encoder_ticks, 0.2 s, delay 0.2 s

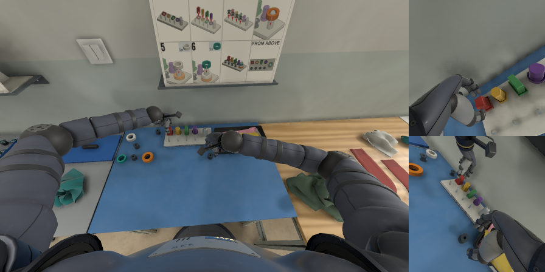R joints 53 33 -78 114 27 -73 59, 479 -38 97, 0 0 -100, 93 37 0, 48, tips 15 15 124, 24 78 126, 6 78 125, -10 40 66, -21 39 60. L joints 72 37 -97 80 44 -52 69, 649 208 63, -3 -1 -100, -99 -10 3, 36, tips 15 -21 124, 23 -72 125, 6 -72 125, -10 -41 65, -21 -39 59. Torso joints 753. Base. Head 0 52. Camera 126 0 658, 62 0 -79, 0 -100 0
2650,2426,1157,3350,2357,1220,2718,48,15,15,124,24,78,126,6,78,125,-10,40,66,-21,39,60,2870,2470,948,2959,2544,1452,2834,36,15,-21,124,23,-72,125,6,-72,125,-10,-41,65,-21,-39,59,753,0,0,2048,2048,2639

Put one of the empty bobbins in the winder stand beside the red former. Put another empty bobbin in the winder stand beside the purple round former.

2650,2426,1157,3351,2356,1219,2718,48,15,15,124,24,78,126,6,78,125,-10,40,66,-21,39,59,2899,2531,937,3023,2579,1511,2684,37,15,-20,124,23,-74,125,6,-73,125,-10,-40,66,-21,-39,59,753,0,0,2048,2048,2639
